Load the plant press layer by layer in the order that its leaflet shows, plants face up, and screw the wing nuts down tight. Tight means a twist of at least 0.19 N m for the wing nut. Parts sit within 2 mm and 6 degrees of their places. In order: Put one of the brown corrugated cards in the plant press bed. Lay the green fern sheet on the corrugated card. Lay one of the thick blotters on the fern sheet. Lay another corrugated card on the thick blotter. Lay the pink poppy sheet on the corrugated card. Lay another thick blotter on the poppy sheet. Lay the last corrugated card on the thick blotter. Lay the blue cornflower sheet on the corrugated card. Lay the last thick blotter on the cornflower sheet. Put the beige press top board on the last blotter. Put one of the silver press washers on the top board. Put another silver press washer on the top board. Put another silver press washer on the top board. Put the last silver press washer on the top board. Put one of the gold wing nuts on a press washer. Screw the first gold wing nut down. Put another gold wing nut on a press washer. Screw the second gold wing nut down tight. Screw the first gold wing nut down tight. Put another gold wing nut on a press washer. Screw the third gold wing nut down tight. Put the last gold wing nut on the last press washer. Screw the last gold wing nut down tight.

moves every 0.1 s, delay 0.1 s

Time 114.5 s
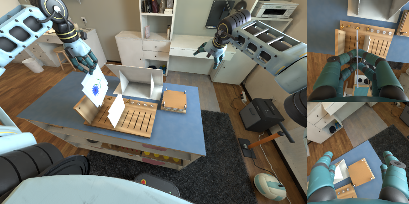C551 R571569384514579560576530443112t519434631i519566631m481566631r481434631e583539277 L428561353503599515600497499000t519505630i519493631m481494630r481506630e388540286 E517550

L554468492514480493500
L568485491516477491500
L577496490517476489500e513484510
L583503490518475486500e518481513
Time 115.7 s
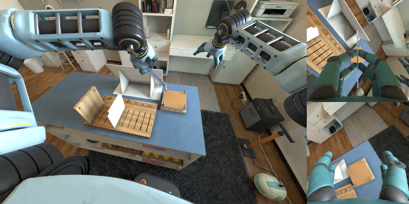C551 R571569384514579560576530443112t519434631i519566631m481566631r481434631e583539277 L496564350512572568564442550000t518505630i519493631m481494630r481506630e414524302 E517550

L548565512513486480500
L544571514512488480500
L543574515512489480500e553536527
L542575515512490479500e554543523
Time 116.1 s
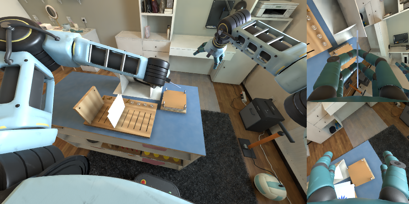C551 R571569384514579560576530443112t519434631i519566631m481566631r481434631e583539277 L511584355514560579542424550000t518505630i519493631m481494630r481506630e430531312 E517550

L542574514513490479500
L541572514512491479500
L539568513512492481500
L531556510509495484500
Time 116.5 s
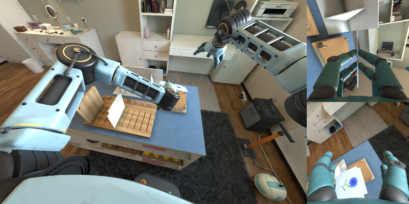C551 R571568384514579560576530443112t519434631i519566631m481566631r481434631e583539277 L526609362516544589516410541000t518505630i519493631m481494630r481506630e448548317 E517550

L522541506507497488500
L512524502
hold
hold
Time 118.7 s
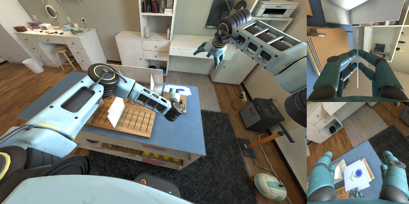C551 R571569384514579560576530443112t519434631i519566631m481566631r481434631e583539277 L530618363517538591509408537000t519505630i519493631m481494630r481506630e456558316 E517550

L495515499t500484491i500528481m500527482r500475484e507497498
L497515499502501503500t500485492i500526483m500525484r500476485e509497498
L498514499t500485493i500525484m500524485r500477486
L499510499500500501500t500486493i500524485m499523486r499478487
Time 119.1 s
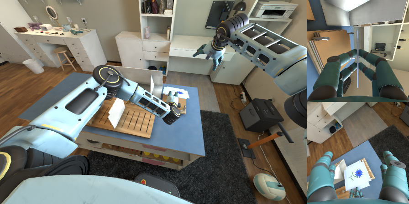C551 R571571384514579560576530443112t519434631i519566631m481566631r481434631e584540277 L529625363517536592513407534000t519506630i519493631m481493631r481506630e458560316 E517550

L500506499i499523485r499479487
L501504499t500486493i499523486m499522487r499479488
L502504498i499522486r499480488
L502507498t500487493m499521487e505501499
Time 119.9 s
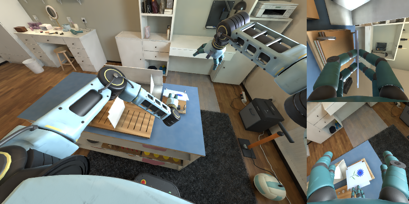C551 R571570384514579560576530443112t519434631i519566631m481566631r481434631e583540277 L529629363518537591514407535000t519506631i519493630m481493630r481507631e462560315 E517550

L497519498499500500500e506505498
L498518498498500501500
L498518497498499501500
L499517496497499501500
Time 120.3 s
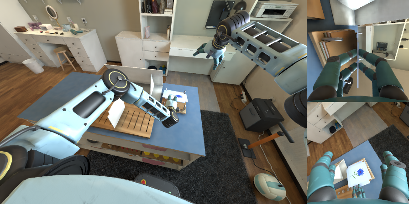C551 R571570384514579560576530443112t519434631i519566631m481566631r481434631e583540277 L529635363518538591514408536000t519506631i519493631m481493630r481507631e464563314 E517550

L499516496
L499513497
L499510498499499501500
L501506498499498501500
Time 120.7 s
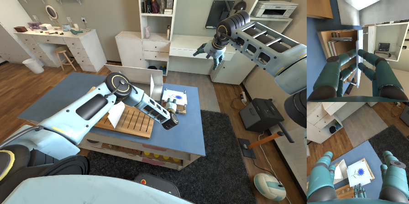C551 R571570384514579560576530443112t519434631i519566631m481566631r481434631e583540277 L528639362517540590514408537000t519506631i519492631m481493631r481506630e464565313 E517550

L503505497499497500500
L503508498498497496500
L501511499498497493500
L499513500497499494500e501503499
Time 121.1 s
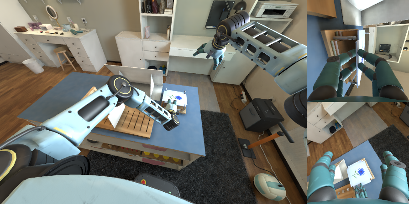C551 R571570384514579560576530443112t519434631i519566631m481566631r481434631e583540277 L529641362515540590512409539000t519506631i519492631m481493631r481506630e465568313 E517550

L497512500e500501500
L498508500e501497500
Le501497500
Lt500488494i499523486m499522487r499482490
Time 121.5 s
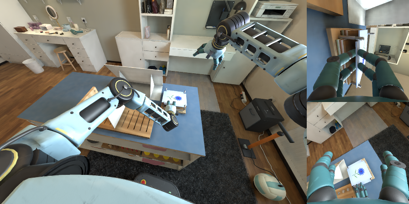C551 R571570384514579560576530443112t519434631i519566631m481566631r481434631e583540277 L529644362516541590508409541000t519506631i519492631m481492631r481506630e466568312 E517550

hold
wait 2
Lt500494498i500512494m500512495r500491496
Lt500500501i500499500m500501500r500501500
Lt500502500i500498500m500498500r500502500
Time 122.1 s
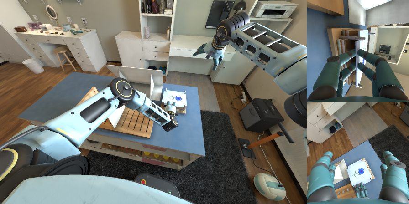C551 R571570384514579560576530443112t519434631i519566631m481566631r481434631e583540277 L529645362516542589508409541000t519506631i519491631m481491632r481506630e466569312 E517550

Lt500504499i500497499m500496499r500504500
Lt500507499i500495499m500495499r500507500
Lt500507500m500495499
Li500497500m500497500r500504501
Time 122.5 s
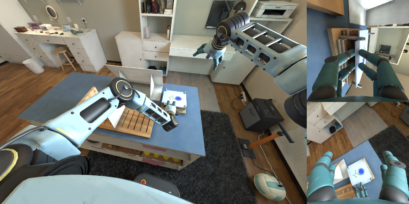C551 R571570384514579560576530443112t519434631i519566631m481566631r481434631e583540277 L529645362516542589508409541009t519511630i519487631m481487631r481511630e466569312 E517550

Lt500502501m500499500
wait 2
L499501497
L498501494
L497499488500501500500
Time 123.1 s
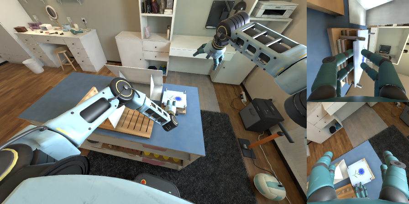C551 R571570384514579560576530443112t519434631i519566631m481566631r481434631e583540277 L529645362516542589508409541014t519515631i519485631m481485631r481514631e466569312 E517550

L494496482
L488487477498502504500t500503500i500497500m500497500r500504500
L477475474494505510500
Re496499501 L465461475490508518500e468441513
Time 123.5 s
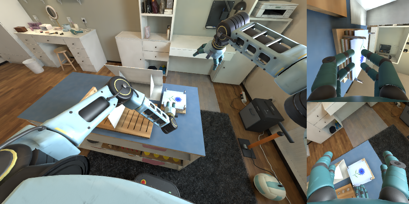C551 R571570384514579560576530443112t519434631i519566631m481566631r481434631e583540277 L526642355517544588512410543018t519517631i519483631m481483631r481517631e463564314 E517550

L454450477487512524500i500499500e457423509
L446444480485516528500e444418501
L442442482483518530500e425430494
L440445484481521530500e408451486
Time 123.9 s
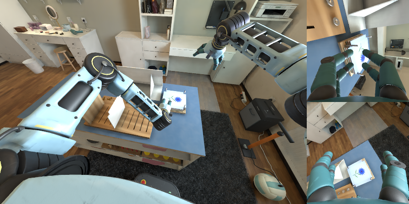C551 R571570384514579560576530443112t519434631i519566631m481566631r481434631e583539277 L510625348515562577543426551020t519518631i519482631m481482631r481518631e446540316 E517550

L438451487480523530500e401470478
L436459492479527528500e403489470
L433467497478530527500e409503464
L431476502477532525500e419517462
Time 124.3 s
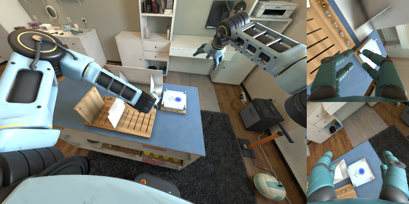C551 R571570384514579560576530443112t519434631i519566631m481566631r481434631e583539277 L492612345511579560572452550020t519518631i519482631m481482631r481518631e415534308 E517550

L429484505476534523500e434524463
L427491508476535521500e449521466
L426496510475536518500e463516471
L427498511475536515500e475510478
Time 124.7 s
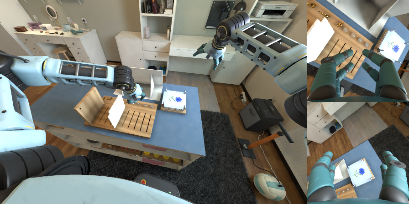C551 R571570384514579560576530443112t519434631i519566631m481566631r481434631e584540277 L466607347505595531597487522020t519518631i519482631m481482631r481518631e396541296 E517550

L429500511475536512500e485508486
L438500509478532509500e493504493
L452500507483525506500
L469500504489516504500
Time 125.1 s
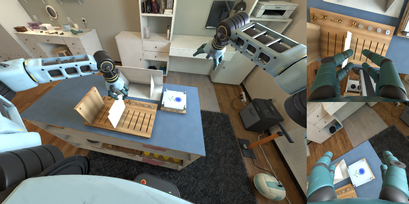C551 R571570384514579560576530443112t519434631i519566631m481566631r481434631e584540277 L446607349501600505599499487020t519518631i519482631m481482631r481518631e392544292 E517550

hold
hold
L499500499499501501500
hold
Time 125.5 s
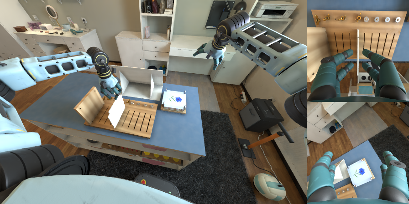C551 R571570384514579560576530443112t519434631i519566631m481566631r481434631e584539277 L441607350500600500598500480020t519518631i519482631m481482631r481518631e392544292 E517550

hold
hold
hold
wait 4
L501500498
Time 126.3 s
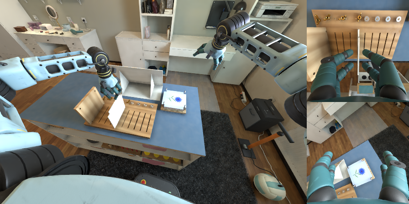C551 R571570384514579560576530443112t519434631i519566631m481566631r481434631e584539277 L441607350500600499598500480020t519518631i519482631m481482631r481518631e392544292 E517550

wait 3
L501503499
L501507499
L500513499
L500519499501500500500t500495500i500505500m500505500r500495500
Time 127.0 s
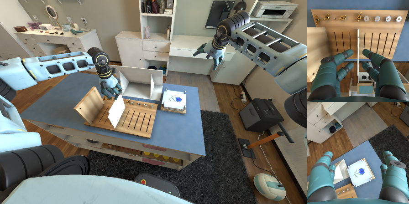C551 R571570384514579560576530443112t519434631i519566631m481566631r481434631e584539277 L441609350499600499598500480020t519518631i519482631m481482631r481518631e392544292 E517550

L499524499e500509502
L499525498501500499500t500495500i500505500m500505500r500495500
L499521498t500495500i500505500m500505500r500495500
L500515498t500495500i500505500m500505500r500495500
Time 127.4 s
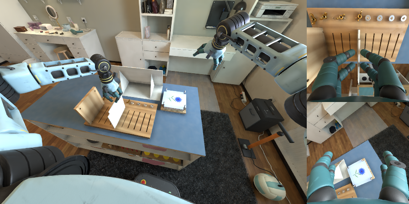C551 R571570384514579560576530443112t519434631i519566631m481566631r481434631e584539277 L441617350500600500598500480007t519511631i519488631m481488631r481512631e392547293 E517550

Lt500495500i500505500m500505500r500495500
Lt500494500i500505500m500505500r500495500
Lt500499500i500501500m500503500r500495500
Lt500493496i500510495m500510495r500490495
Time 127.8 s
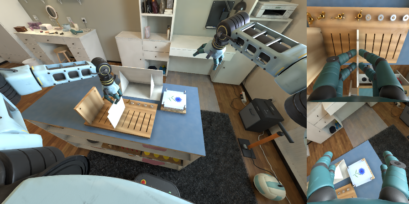C551 R571570384514579560576530443112t519434631i519566631m481566631r481434631e584540277 L441618350500600500598500480001t519508632i519490632m481491632r481508632e392548293 E517550

Lt500482489i500528483m500528483r500474484
Lt500472481i500540468m500540468r500462469
Lt500471479i500542464m500541464r500460465
L501499499i500541464
L501495499t500472480
L501488499
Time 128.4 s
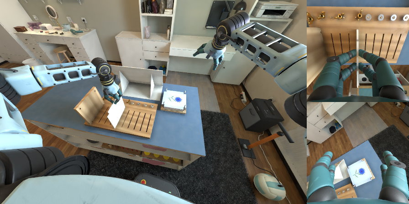C551 R571570384514579560576530443112t519434631i519566631m481566631r481434631e584539277 L441618350500600500598500480000t519506630i519493630m481493630r481506630e392548293 E517550

L504476499501499500500
L509465499503497500500
L524458498507491498500
L540456498512484497500
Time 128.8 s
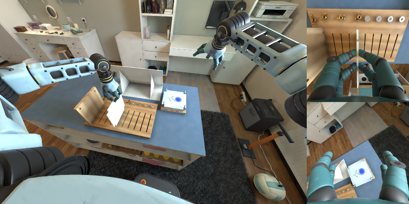C551 R571570384514579560576530443112t519434631i519566631m481566631r481434631e584539277 L444609350501600503599500483000t519506630i519493630m481493630r481506630e392546292 E517550

L557456497516477494500
L567457498519473492500e521474515
L573459497520471489500
L575460497520471487500
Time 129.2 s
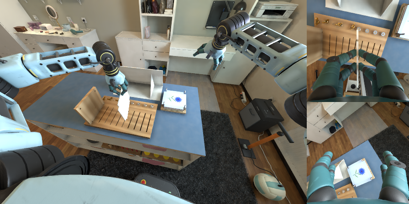C551 R571570384514579560576530443112t519434631i519566631m481566631r481434631e584539277 L463594350504597523599494510000t519505630i519493630m481493630r481506630e397539296 E517550

L575463496520471485500
L573468496520471483500
L569480496521471480500
L565492496522471477500
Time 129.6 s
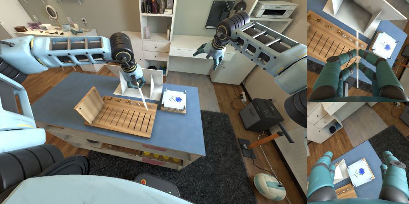C551 R571570384514579560576530443112t519434631i519566631m481566631r481434631e583539277 L486583351508588546588472537000t519505630i519493630m481493630r481506630e409531303 E517550

L559508496522471474500e545490519
L556520498522472472500e549501522
L552532502521475471500e553512523
L551542507520478471500e555527525
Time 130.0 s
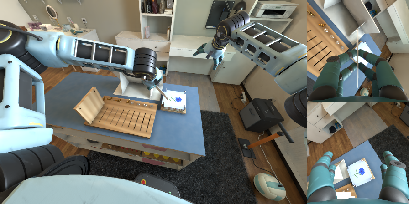C551 R571570384514579560576530443112t519434631i519566631m481566631r481434631e583539277 L502586351511573567565444551000t519505630i519493630m481493630r481506630e424530310 E517550

L550553513519482471500e558538523
L549561518517484472500e559549519
L547565521516487473500e556558513
L543563521515489475500e553560506
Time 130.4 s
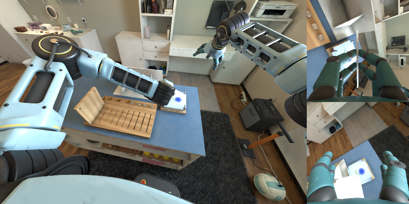C551 R571570384514579560576530443112t519434631i519566631m481566631r481434631e583539277 L520604357515552584529416547000t519505630i519493630m481493630r481506630e443544317 E517550

Re497500501 L534553517512492479500e542551500
L524539512509495485500t500473481r500461465e530536497
L513523506506498491500e517520497
hold
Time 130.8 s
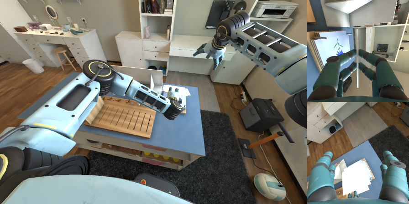C551 R571570384514579560576530443112t519434631i519566631m481566631r481434631e583539277 L530617362517539590508408538000t519506630i519493630m481493630r481506630e455558316 E517550

hold
hold
hold
L499501500
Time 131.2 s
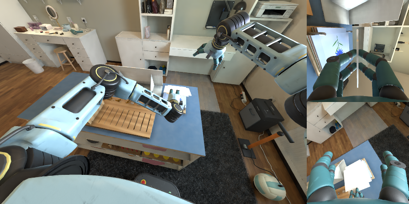C551 R571570384514579560576530443112t519434631i519566631m481566631r481434631e583540277 L530619363517538591507407537000t519506630i519493630m481493630r481506630e456559316 E517550

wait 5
L499501500
L498501500
hold
hold
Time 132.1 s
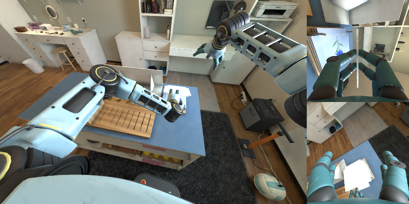C551 R571570384514579560576530443112t519434631i519566631m481566631r481434631e583540277 L530619363517538591508407537000t519506630i519493630m481493630r481506630e455559316 E517550

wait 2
L498504499501500502500t500477486i500537471m500536471r500465472
L497508499501501504500t500480489i500533476m500532476r500469477
L497512499501502505500t500483491i500530480m500530480r500472481e506499499
L497514499501502505500t500484492i500528482m500527482r500474483e506498499
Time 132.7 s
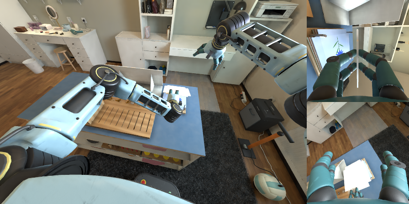C551 R571570384514579560576530443112t519434631i519566631m481566631r481434631e583540277 L529621363517538591511407536000t519506630i519492630m481493630r481506630e456560316 E517550

L498514499t500485492i500526483m500526483r500475484e506499499
L499512499t500486493i500525485m500524485r500477485e505500499
L499509499i500524486m500524486r500477486e505500499
L500506499t500487493i500523486m500523486r500478486
